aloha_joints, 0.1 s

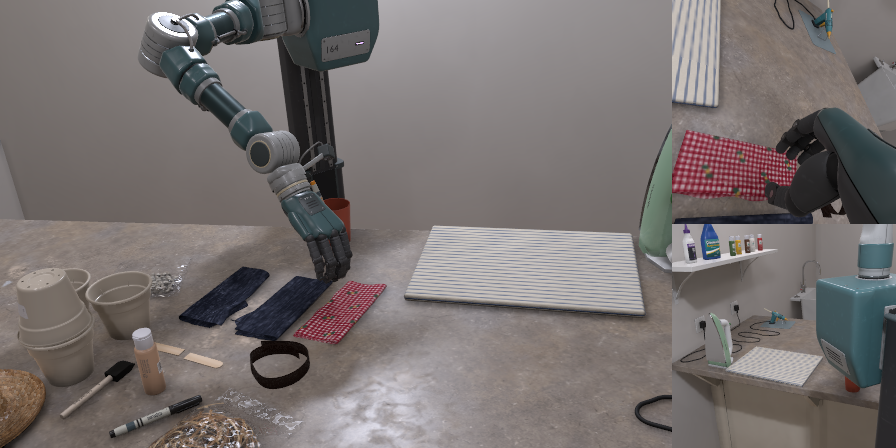R joints 94 59 -125 81 -97 22 -160, 618 -345 1001, 0 0 -100, 98 18 0, 35, tips 15 21 124, 21 72 126, 4 72 126, -13 72 122, -28 74 109. Torso joints 863. Camera 1572 -815 1558, -81 42 -41, 49 86 -10
[1.633, 1.026, -2.190, 1.415, -1.689, 0.391, -2.785, 0.37, 0.015, 0.021, 0.124, 0.021, 0.072, 0.126, 0.004, 0.072, 0.126, -0.013, 0.072, 0.122, -0.028, 0.074, 0.109, 0.863]

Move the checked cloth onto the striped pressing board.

[1.609, 1.011, -2.189, 1.396, -1.695, 0.371, -2.776, 0.34, 0.015, 0.023, 0.124, 0.021, 0.071, 0.126, 0.004, 0.070, 0.126, -0.013, 0.071, 0.122, -0.028, 0.073, 0.109, 0.863]
